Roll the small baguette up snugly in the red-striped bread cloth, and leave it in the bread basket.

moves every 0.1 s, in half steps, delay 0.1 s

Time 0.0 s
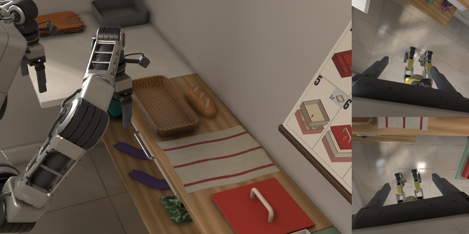C534 R463698547500600500559501419110e456656476 L401700591500600500559500420110e337666618

hold
B504500497
B515500489
B529499477
B543499467
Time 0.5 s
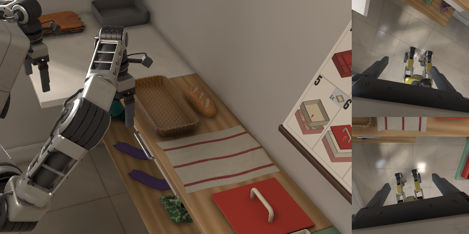C534 R466698547500600501558501418110e457656476 L405700592501600500558500418110e340666620

B553498459
B559498455
R503500499 L503500499 B560497453
R501500498 B559497454
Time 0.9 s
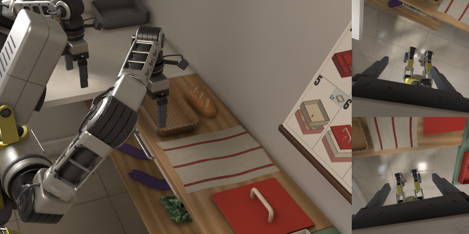C534 R490698547500600501547501412110e470656478 L435700600500600500547500412110e371666634

B553498458
B544499466
B532499475
B518499486
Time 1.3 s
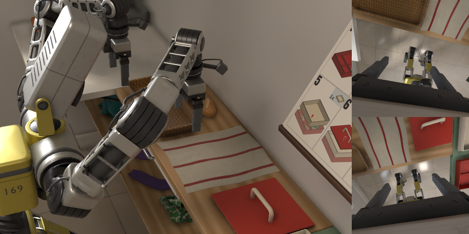C534 R512698544500600501536501407110e485656478 L463700603500600500536500407110e406666646

hold
R496498501 L496500501
hold
hold
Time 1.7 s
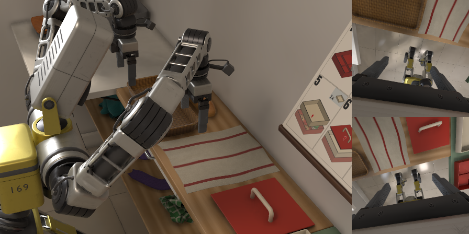C534 R514698544500600501535501406110e488656478 L466700603500600500535500406110e413666647

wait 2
E501500
E513501
E531503
E542504
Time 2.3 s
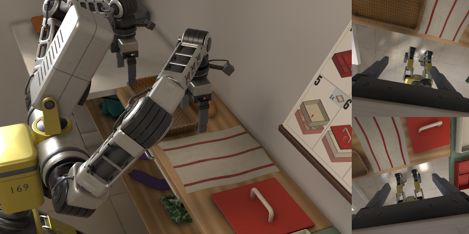C534 R514698544500600501535501406110e488656478 L466700603500600500535500406110e413666647

E536503
hold
hold
hold
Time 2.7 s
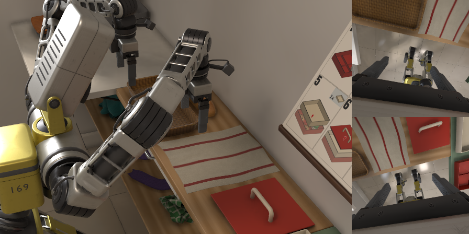C534 R514698544500600501535501406110e488656478 L466700603500600500535500406110e413666647

hold
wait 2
R496524498503500493460 L519512517500486500478
R493552497505500485460e505512465 L537528539500470500500
R490576493508500477460e508518453 L558542557499456497500
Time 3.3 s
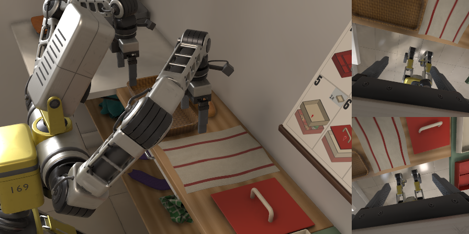C534 R514700544502600501535501406110e488657476 L468701605500600500539500408105e413666648

R487590494510500474500e513526451 L570550569499446497500
R485594493511498472500e515526456 L575554576499440497500
R485590493510498474460e508518468 L576556579499438497500
R487570494509498480460e499508482 L578556579500438496500
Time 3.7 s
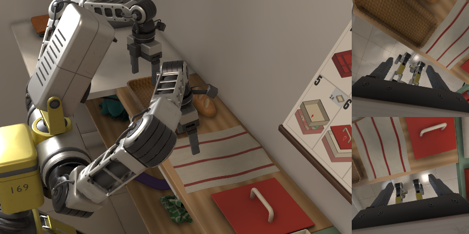C534 R511718542521598508535500406077e490661467 L482711619501600499570498429088e417670650

R491548496507500485460 L578556579500440496500
R495526498503500493486 L580556580499440497500e550530505
L580556580499438497500e557536504
L579556578502438496500e560542503
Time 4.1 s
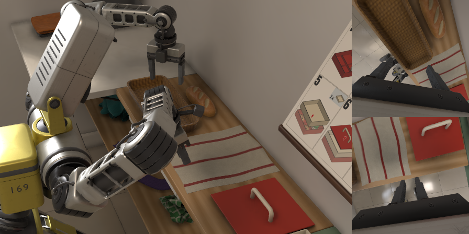C534 R509730541532594513536500407024e490662464 L498723636503600499594497467088e426675651

L579556578502438496500
L575556576499440497500
L570550569500446496500
L555538553502458496500
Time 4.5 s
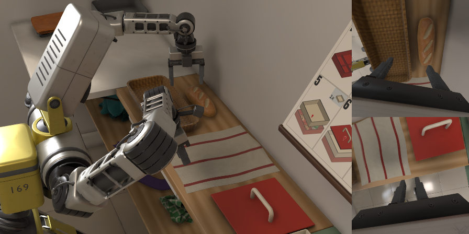C534 R509730541532594513536500407024e490662464 L515735653504600501599496512088e440684650

L540526538501470498500
L522512519501484498500
hold
R500500500
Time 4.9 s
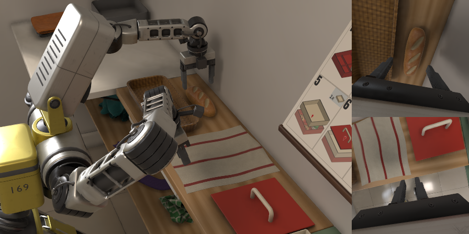C534 R509730541532594513536500407024e490662464 L523742662505600502593494535088e450689646

L500500500
L502504501500500500492
L505522504501496498500
L510542507502492496500
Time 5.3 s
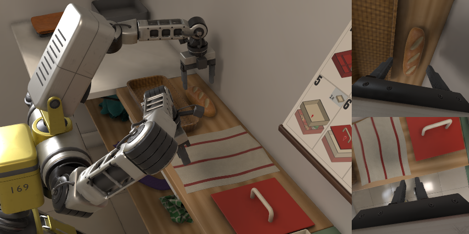C534 R509730541532594513536500407024e490662464 L523742662506600503593494535080e449689646

L509560509e501532512
L508568506501498498500
L505560502
L504542502
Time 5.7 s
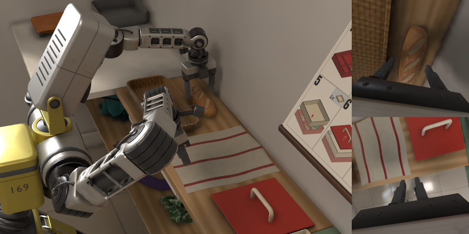C534 R509730541532594513536500407024e490662464 L525753663507600504592492539080e450695648

L502522501
hold
hold
hold
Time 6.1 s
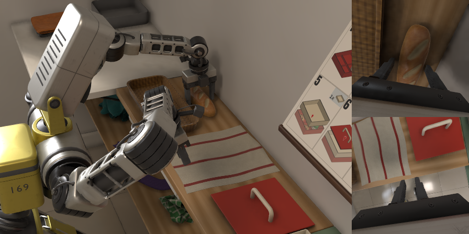C534 R509730541532594513536500407024e490662464 L526759663508600504592492539080e451698649

hold
L500498500500500500497
hold
L500500500500500500497
hold
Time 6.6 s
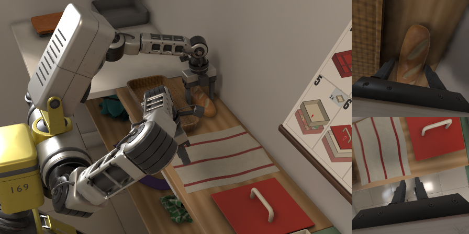C534 R509730541532594513536500407024e490662464 L526759663508600504592492539077e451697649

L500500500500500500497
hold
L500500500500500500497
hold
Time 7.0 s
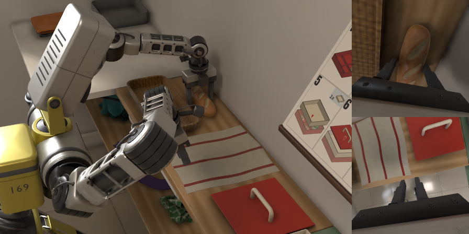C534 R509730541532594513536500407024e490662464 L526759663508600504592492539071e451697649

L500500500500500500497
hold
L500500500500500500497
hold
L500496500
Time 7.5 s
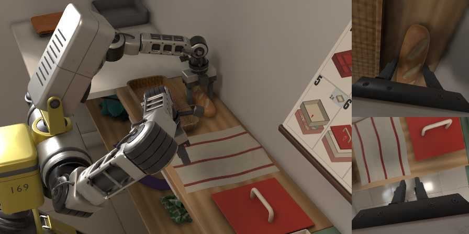C534 R509730541532594513536500407024e490662464 L526759663508600504592492539065e451697649

L500470500
L501440498500500500497
L501420483
L504418462
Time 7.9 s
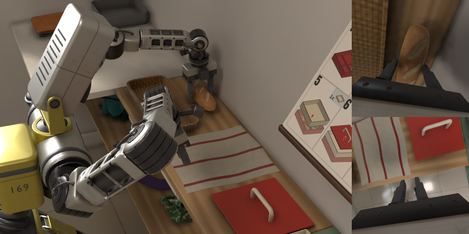C534 R509730541532594513536500407024e490662464 L526751663508600504592492539064e451695648

L507444431
L508478405
L509498394500502500500e508476482
L511502393e513478477
